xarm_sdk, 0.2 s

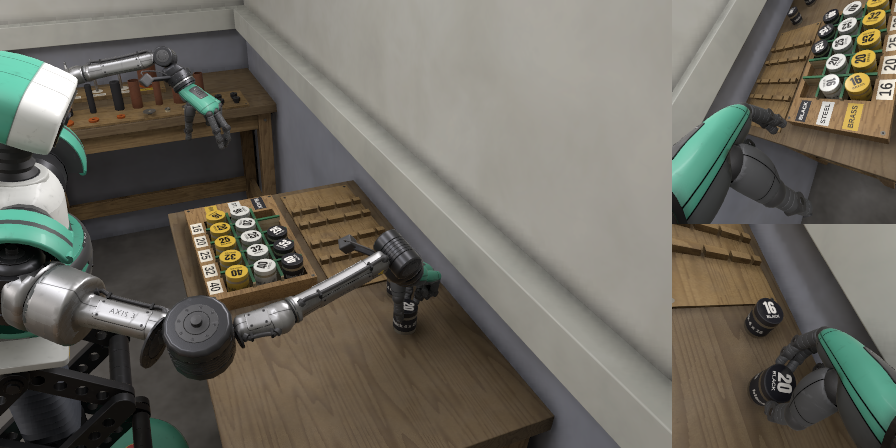R 693 -253 916, -1 1 -100, 76 65 0, 43, tips 15 17 125, 24 75 125, 6 75 125, -10 40 66, -21 39 60. L 426 392 1041, -2 0 -100, -71 70 1, 93, tips 15 7 124, 24 -101 126, 7 -101 125, -10 -40 66, -21 -39 60. Base. Camera 280 -1004 1642, 29 80 -54, 94 -34 -1
right.set_servo_cartesian([692.7, -252.9, 915.8, -180.0, -0.5, 130.7])
right.set_gripper_position(383)
right.move_thumb(14.6, 16.8, 124.5)
right.move_index(24.0, 75.2, 125.5)
right.move_middle(6.0, 75.0, 125.4)
right.move_ring(-9.8, 39.9, 65.6)
right.move_little(-21.0, 38.8, 59.6)
left.set_servo_cartesian([426.0, 391.8, 1040.6, 179.4, -0.7, -134.4])
left.set_gripper_position(826)
left.move_thumb(14.8, 7.3, 124.3)
left.move_index(24.1, -101.2, 125.6)
left.move_middle(6.5, -100.8, 125.5)
left.move_ring(-9.7, -40.2, 66.0)
left.move_little(-21.4, -38.7, 59.6)
base.move(0.0, 0.0, 0.0)

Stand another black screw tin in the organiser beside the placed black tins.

right.set_servo_cartesian([692.7, -253.0, 916.0, -180.0, -0.5, 130.7])
right.set_gripper_position(243)
right.move_thumb(14.7, 20.1, 124.5)
right.move_index(23.6, 74.7, 125.5)
right.move_middle(6.0, 71.6, 125.3)
right.move_ring(-9.9, 40.0, 65.8)
right.move_little(-20.7, 38.8, 59.5)
left.set_servo_cartesian([425.7, 391.8, 1040.7, 179.4, -0.7, -134.4])
left.move_thumb(14.9, 7.4, 123.9)
left.move_index(24.1, -101.1, 125.6)
left.move_middle(6.4, -101.3, 124.8)
left.move_ring(-9.7, -40.3, 65.7)
left.move_little(-21.2, -38.6, 59.7)
base.move(0.0, -0.1, 0.0)
